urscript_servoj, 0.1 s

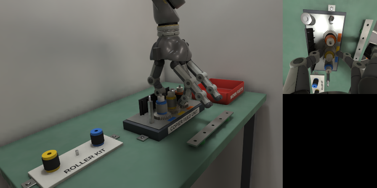R joints -24 42 -45 98 17 66 115, 620 -86 74, -1 0 -100, -98 -22 1, 41, tips 0 -33 176, 30 124 157, 0 31 178, -30 125 157. Torso joints 687. Camera 180 319 276, 79 -54 -30, -58 -81 -9
servoj([-0.4214, 0.7251, -0.7891, 1.7017, 0.2885, 1.1496, 2.0151])
rq_move(187)
set_thumb([0.000, -0.033, 0.176])
set_index([0.030, 0.124, 0.157])
set_middle([0.000, 0.031, 0.178])
set_ring([-0.030, 0.125, 0.157])
set_torso([0.687])

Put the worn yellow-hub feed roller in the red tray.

rq_move(196)
set_thumb([0.000, -0.029, 0.176])
set_index([0.030, 0.125, 0.158])
set_middle([0.000, 0.026, 0.178])
